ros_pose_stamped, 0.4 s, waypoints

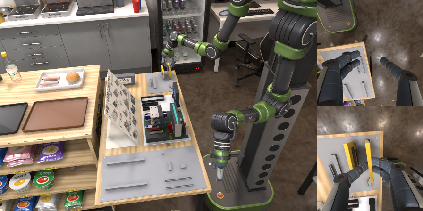R 398 -603 88, -6 -1 -100, -100 -3 6, 3, tips 0 -10 145, 12 10 147, -12 10 146. L 344 414 193, 0 0 -100, 24 97 0, 46, tips 0 32 145, 12 -31 146, -12 -31 147. Base. Camera 614 963 1068, -6 -75 -65, -99 11 -4
right_pose: {position: {x: 0.3975, y: -0.6034, z: 0.0879}, orientation: {x: 0.717, y: -0.697, z: -0.019, w: 0.025}}
right_gripper: {position: 0.0034}
right_thumb: {thumb_x: 0.0000, thumb_y: -0.0105, thumb_z: 0.1447}
right_index: {index_x: 0.0115, index_y: 0.0097, index_z: 0.1468}
right_middle: {middle_x: -0.0115, middle_y: 0.0102, middle_z: 0.1462}
left_pose: {position: {x: 0.3439, y: 0.4143, z: 0.1933}, orientation: {x: 0.122, y: 0.993, z: 0.001, w: 0.001}}
left_gripper: {position: 0.0456}
left_thumb: {thumb_x: 0.0000, thumb_y: 0.0319, thumb_z: 0.1454}
left_index: {index_x: 0.0115, index_y: -0.0310, index_z: 0.1465}
left_middle: {middle_x: -0.0115, middle_y: -0.0305, middle_z: 0.1466}
base: {forward: 0.0000, left: 0.0000, turn_left: 0.000}

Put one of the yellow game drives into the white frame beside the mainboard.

right_pose: {position: {x: 0.4223, y: -0.5513, z: 0.1543}, orientation: {x: 0.812, y: -0.583, z: -0.020, w: 0.026}}
right_gripper: {position: 0.0000}
right_thumb: {thumb_x: 0.0000, thumb_y: 0.0058, thumb_z: 0.1367}
right_index: {index_x: 0.0115, index_y: -0.0050, index_z: 0.1401}
right_middle: {middle_x: -0.0115, middle_y: -0.0022, middle_z: 0.1409}
left_gripper: {position: 0.0459}
left_thumb: {thumb_x: 0.0000, thumb_y: 0.0314, thumb_z: 0.1455}
left_index: {index_x: 0.0115, index_y: -0.0305, index_z: 0.1465}
left_middle: {middle_x: -0.0115, middle_y: -0.0304, middle_z: 0.1466}
base: {forward: 0.0000, left: 0.0001, turn_left: 0.000}
